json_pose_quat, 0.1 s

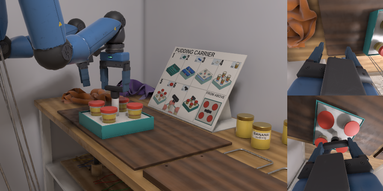R 424 4 156, 0 0 -100, 48 -88 0, 79. L 417 267 132, 12 -4 -99, -26 -96 0, 73. Base. Camera -97 -1034 393, 51 83 -23, 85 -52 0
{"right": {"position": [0.424, 0.004, 0.156], "rotation": [0.000, 0.969, 0.247, 0.001], "gripper": 0.079}, "left": {"position": [0.417, 0.267, 0.132], "rotation": [0.011, 0.989, -0.132, 0.061], "gripper": 0.073}, "base": [0.000, 0.000, 0.000]}

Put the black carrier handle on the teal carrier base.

{"right": {"position": [0.424, 0.004, 0.153], "rotation": [-0.002, 0.999, 0.040, 0.004], "gripper": 0.070}}
